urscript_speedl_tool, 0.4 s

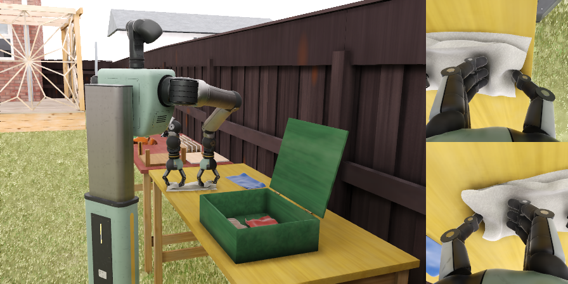R -23 616 2105, -3 100 0, -100 -3 -7, 44, tips 0 -35 145, 23 27 146, 0 26 146, -23 25 146. L -196 616 2089, 4 100 0, -100 4 -8, 44, tips 0 38 145, 23 -26 147, 0 -24 146, -23 -24 146. Base. Camera 634, 0 18 98, 100 -1 0

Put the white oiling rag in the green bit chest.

speedl(in_tool([-0.001, 0.012, -0.001, -0.04, 0.00, 0.00]), a=5) # right
rq_move(210) # right
set_thumb([0.000, 0.004, 0.000]) # right
set_index([0.000, -0.013, 0.000]) # right
set_middle([0.000, -0.011, 0.000]) # right
set_ring([0.000, -0.014, 0.000]) # right
speedl(in_tool([0.000, -0.013, -0.003, 0.03, 0.00, 0.00]), a=5) # left
rq_move(209) # left
set_thumb([0.000, 0.000, 0.000]) # left
set_index([0.000, 0.014, 0.000]) # left
set_middle([0.000, 0.014, 0.000]) # left
set_ring([0.000, 0.014, 0.000]) # left
set_base([0.000, 0.000, 0.000])
